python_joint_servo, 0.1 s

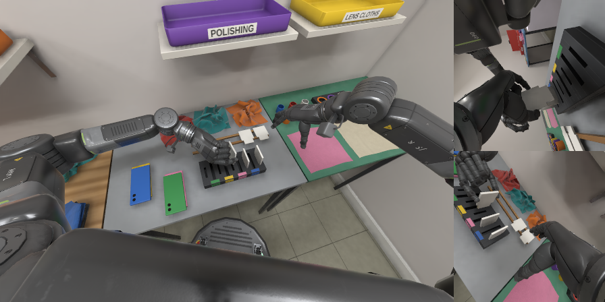R joints 69 55 -62 120 -106 67 -168, 436 -146 154, 0 0 -100, 65 76 0, 96, tips 15 -12 123, 21 106 124, 4 106 125, -13 107 122, -28 104 102. L joints 61 54 -76 112 135 -47 -145, 369 40 112, 39 -78 -49, 87 49 -9, 35, tips 15 -12 124, 15 -79 125, 6 -45 62, -10 -42 56, -22 -42 51. Torso joints 260. Base. Head 8 54. Camera 97 10 555, 52 8 -85, 14 -99 -1
right.servo_j([1.205, 0.963, -1.073, 2.101, -1.848, 1.174, -2.937])
right.gripper.move(0.096)
right.move_thumb(0.015, -0.012, 0.123)
right.move_index(0.021, 0.106, 0.124)
right.move_middle(0.004, 0.106, 0.125)
right.move_ring(-0.013, 0.107, 0.122)
right.move_little(-0.028, 0.104, 0.102)
left.servo_j([1.057, 0.944, -1.324, 1.955, 2.351, -0.826, -2.533])
left.gripper.move(0.035)
left.move_thumb(0.015, -0.012, 0.124)
left.move_index(0.015, -0.079, 0.125)
left.move_middle(0.006, -0.045, 0.062)
left.move_ring(-0.010, -0.042, 0.056)
left.move_little(-0.022, -0.042, 0.051)
torso.move(0.260)
base.move(0.000, 0.000, 0.000)
head.move(0.139, 0.943)

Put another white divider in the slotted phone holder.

right.servo_j([1.204, 0.963, -1.074, 2.101, -1.849, 1.173, -2.937])
left.servo_j([1.013, 0.942, -1.307, 1.952, 2.355, -0.860, -2.670])
left.gripper.move(0.019)
left.move_thumb(0.016, -0.036, 0.120)
left.move_index(0.017, -0.057, 0.121)
left.move_ring(-0.011, -0.043, 0.056)
left.move_little(-0.021, -0.042, 0.051)
head.move(0.139, 0.942)
